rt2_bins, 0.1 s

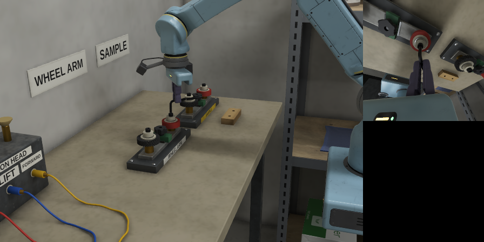R 593 71 975, 1 0 -100, 62 -79 1, 5. Camera 191 1119 1337, 33 -87 -36, -94 -34 -3

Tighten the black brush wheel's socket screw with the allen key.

0 128 128 135 128 128 130 241
